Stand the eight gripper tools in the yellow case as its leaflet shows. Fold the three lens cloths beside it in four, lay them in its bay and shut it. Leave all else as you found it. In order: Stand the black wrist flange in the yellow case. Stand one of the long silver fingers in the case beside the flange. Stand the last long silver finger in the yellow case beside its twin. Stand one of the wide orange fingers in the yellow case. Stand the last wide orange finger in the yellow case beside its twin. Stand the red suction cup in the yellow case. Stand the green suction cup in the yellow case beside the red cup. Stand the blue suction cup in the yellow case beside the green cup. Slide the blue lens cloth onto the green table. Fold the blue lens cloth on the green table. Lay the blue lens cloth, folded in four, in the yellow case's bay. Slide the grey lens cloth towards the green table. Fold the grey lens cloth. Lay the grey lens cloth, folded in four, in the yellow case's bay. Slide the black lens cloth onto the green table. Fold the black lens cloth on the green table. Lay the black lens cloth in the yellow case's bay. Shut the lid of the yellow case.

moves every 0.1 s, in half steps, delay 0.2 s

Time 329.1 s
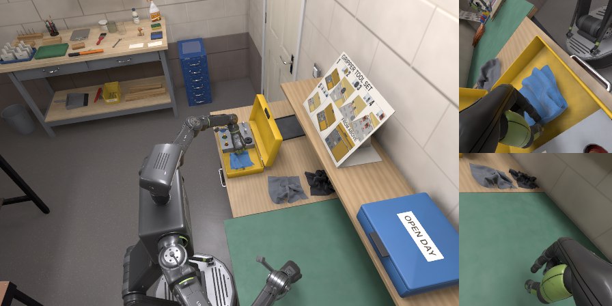C547 R539825370491599511576500565004t515533625i516562626m506544574r490541566l479539560e479760290 L493846567515598512478491597000t516460623i516445624m507455565r490458558l479459553e433766541

L500496494t500509501i499492501
Lt500505500i499495500r500500502l500500502
L499496496t500502500m500500501l500500501
Lr500500502
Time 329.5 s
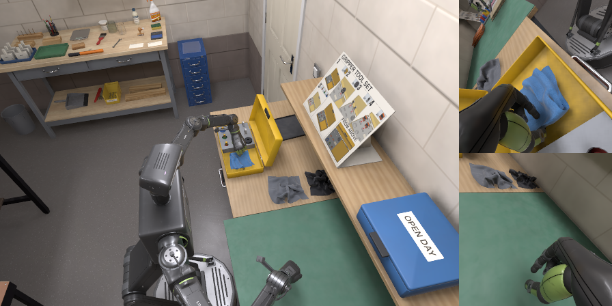C547 R539825370491599511576500565004t515533625i516562626m506544574r490541566l479539560e479760290 L493846566515598512478491597010t515471624i515436625m506456574r490459563l478461559e433766542

Lr500500502
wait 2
L499492499l501500500
L497486497
L499478496
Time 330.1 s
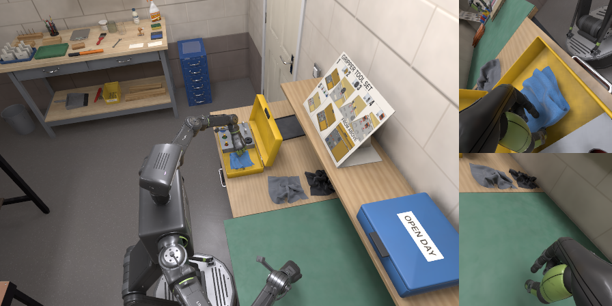C547 R539825370491599511576500565004t515533625i516562626m506544574r490541566l479539560e479760291 L493846566515598512478491597011t515472624i515435625m506456574r490459566l478461559e432766542

L499474496
L500468494
L503466492
L507468485499496501500
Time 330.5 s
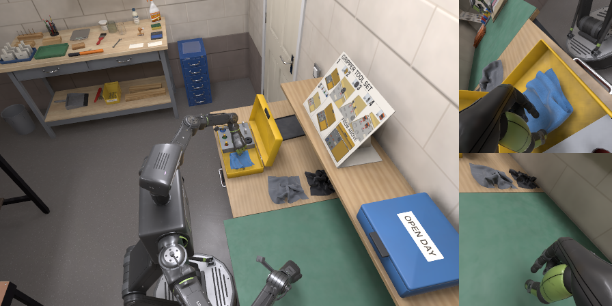C547 R539824370491599511576500565004t515533625i516562626m506544574r490541566l479539560e479760290 L494842565515598512478491597011t515472624i515435625m506456574r490459566l479461559e430763542

L512472478499492501500
L514476475500490503500
L516478473500490503500
L517478472499492501500
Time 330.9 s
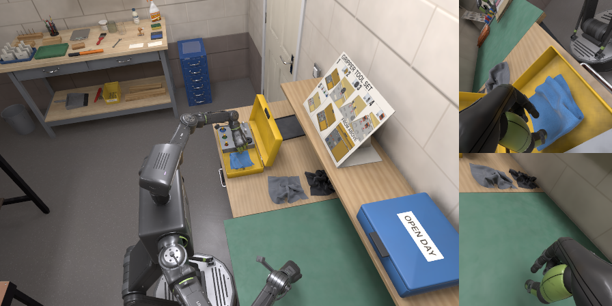C547 R539825370491599511576500565004t515533625i516562626m506544574r490541566l479539560e479760291 L496836562514598512474492596011t515472624i515435625m506456574r490459566l479461559e427761543

L516480470499492501500
L514482475499492501500
L512486480500492500500
L507490485500494500500
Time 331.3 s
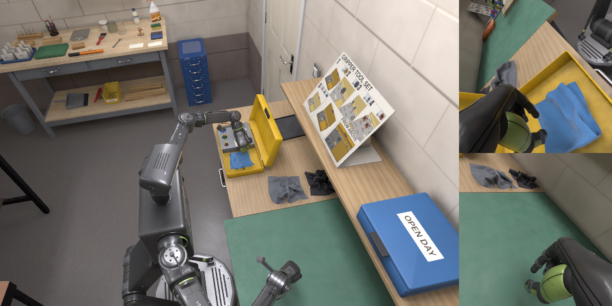C547 R539825370491599511576500565004t515533625i516562626m506544574r490541566l479539560e479760291 L500832556511599512468492594011t515472624i515435625m506456574r490459566l479461559e426760543

L504492487
L502494493
L500496497500500500500
hold
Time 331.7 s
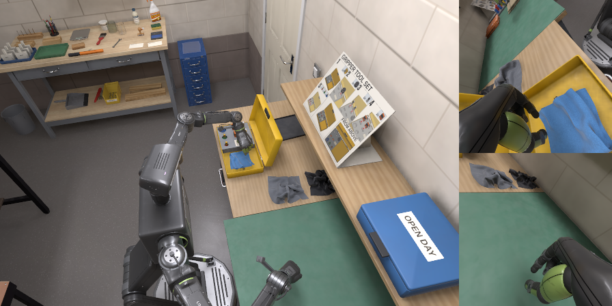C547 R539825370491599511576500565004t515533625i516562626m506544574r490541566l479539560e479760291 L501830553510599513465492593011t515472624i515435625m506456574r490459566l479461559e425759543

hold
L499502499
L500506497
L501510496e511498500
L504516496e516498499
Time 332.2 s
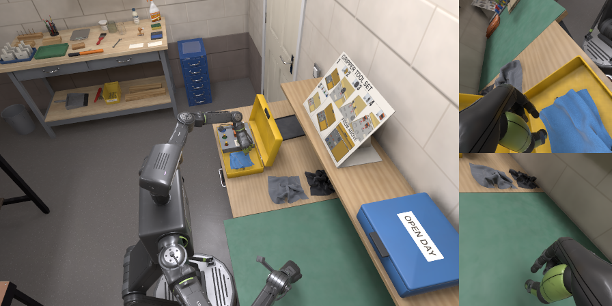C547 R539824370491599511576500565004t515533625i516562626m506544574r490541566l479539560e479760291 L502831553510599513465492593011t515472624i515435625m506456574r490459566l479461559e426760543

L506520494500502500500
L506524494
L506524494499502499500
L507524493
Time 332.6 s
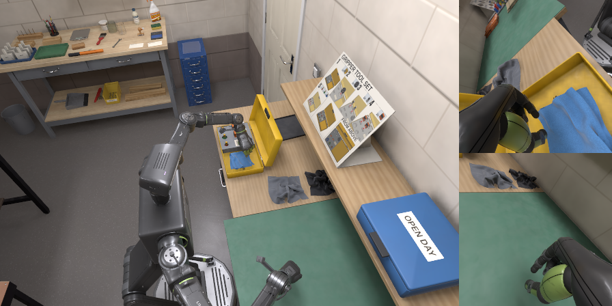C547 R539825370491599511576500565004t515533625i516562626m506544574r490541566l479539560e480760291 L503835553510599513466492594011t515472624i515435625m506456574r490459566l479461559e429760543

L507524493499502499500
L506524494
L503524494500502500500
L496522493500502500500
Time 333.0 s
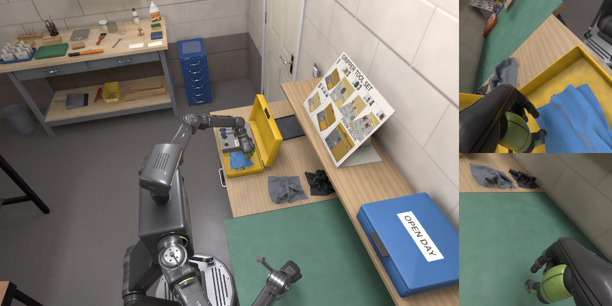C547 R539824370491599511576500565004t515533625i516562626m506544574r490541566l479539560e479760291 L505841552511599511467493594011t515472624i515435625m506456574r490459566l479461559e433763542

L485516493
L477510494
L472506494
L469502494
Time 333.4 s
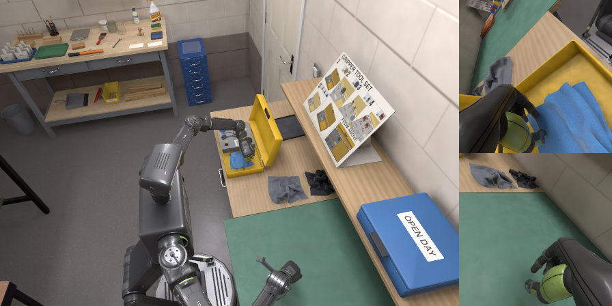C547 R539825370491599511576500565004t515533625i516562626m506544574r490541566l479539560e479760290 L503846550511599511468493594011t515472624i515435625m506456574r490459566l479461559e431764542

L469500494
L470498493
L470498493
L470498493
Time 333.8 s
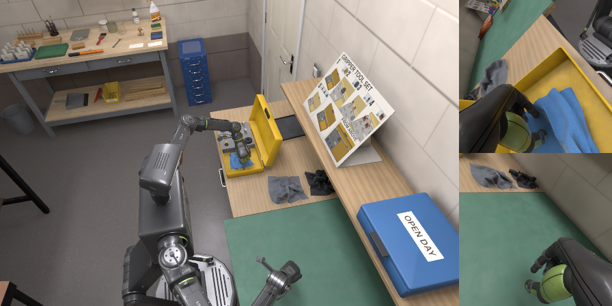C547 R539824370491599511576500565004t515533625i516562626m506544574r490541566l479539560e479760290 L497847549511599511468493594011t515472624i515435625m506456574r490459566l479461559e425763543

L470498493
L472496494
L472496494
L470496493
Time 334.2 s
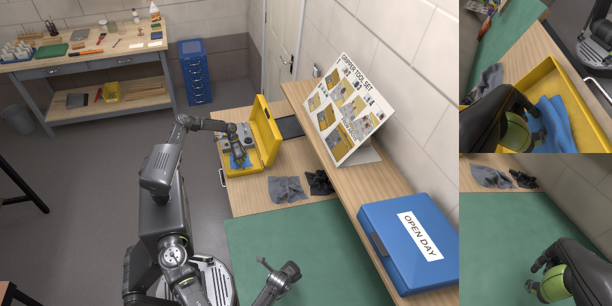C547 R539825370491599511576500565004t515533625i516562626m506544574r490541566l479539560e480760291 L491847548511599511468493594011t515472624i515435625m506456574r490459566l479461559e418762544

L470494493
L475490491
L480482491
L486476491
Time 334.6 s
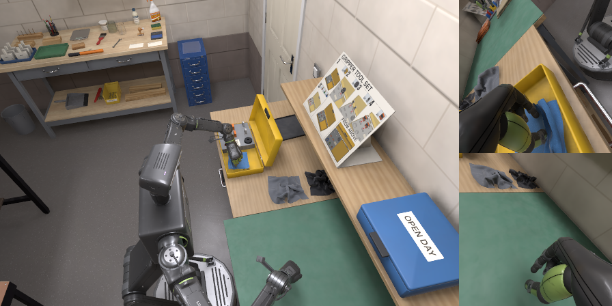C547 R539825370491599511576500565004t515533625i516562626m506544574r490541566l479539560e480760291 L485846547511599511468493594011t515472624i515435625m506456574r490459566l479461559e412761544

L492472489
L495472486
L502474484499498501500
L509476483499494501500
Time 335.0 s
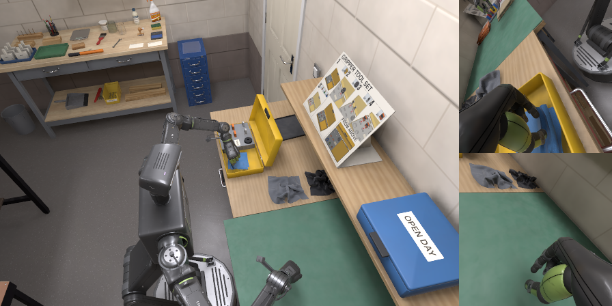C547 R539825370491599511576500565004t515533625i516562626m506544574r490541566l479539560e480760291 L482841545511599511468493594011t515472624i515435625m506456574r490459566l479461559e408760544

L513478482499492501500
L514480483499492501500
L516482482499494501500
L516482482499494501500
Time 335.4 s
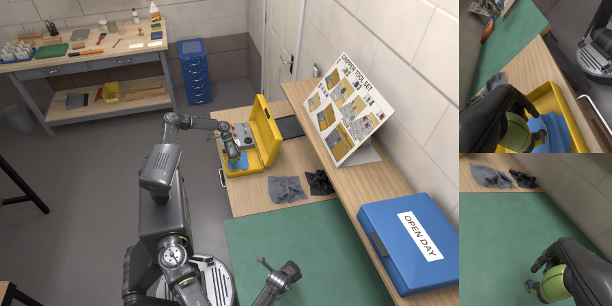C547 R539825370491599511576500565004t515533625i516562626m506544574r490541566l479539560e480760291 L484837541509599510463494593011t515472624i515435625m506456574r490459566l479461559e407759544

L514480480499492501500
L514480480500492500500
L513480482500494500500
L513480482497494500500
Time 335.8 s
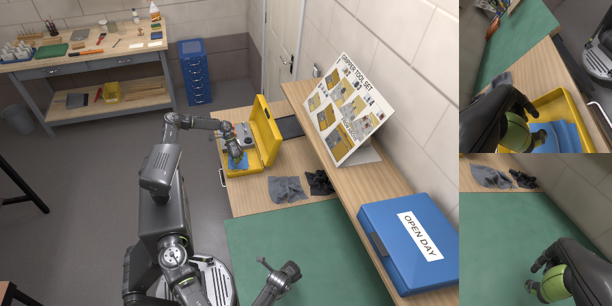C547 R539825370491599511576500565004t515533625i516562626m506544574r490541566l479539560e480760291 L488833538508599510459494591011t515472624i515435625m506456574r490459566l479461559e408759544

L514482483499494501500
L516480482499494501500
L516480482499492501500
L514482483499492501500
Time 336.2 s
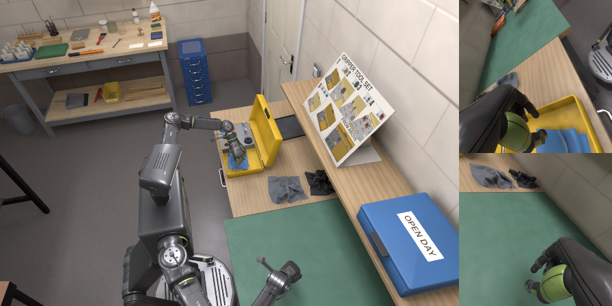C547 R539825370491599511576500565004t515533625i516562626m506544574r490541566l479539560e480760291 L492829534506599510455494589011t515472624i515435625m506456574r490459566l479461559e410759544

L512484483500494500500
L509486486500496500500
L507488490
L504492493500498500500
